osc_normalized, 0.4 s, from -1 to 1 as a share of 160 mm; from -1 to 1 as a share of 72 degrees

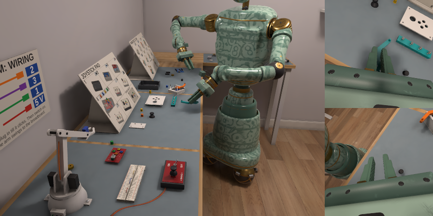R 321 -223 890, 12 70 -70, 99 -16 1, 20. L 693 92 855, 62 -42 -66, -56 -83 -1, 10. Base. Camera 1619 847 1372, -63 -65 -43, -72 69 -1

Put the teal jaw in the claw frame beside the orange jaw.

[0.000, 0.000, 0.000, 0.000, 0.000, 0.000, 0.63, -0.298, -0.089, 0.313, -0.002, 0.001, -0.221, 1.00, 0.000, 0.000, 0.000]
